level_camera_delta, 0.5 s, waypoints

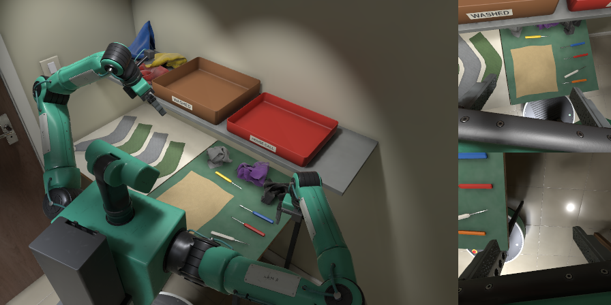R 254 948 716, -1 100 -1, 91 0 -40, 110. L -231 646 985, 39 88 27, 57 0 -82, 110. Base. Camera 1960, 2 66 75, 100 -3 0

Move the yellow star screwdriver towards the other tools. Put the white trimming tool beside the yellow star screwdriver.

R498498494501500500500 L498498494500499500500 B432515382
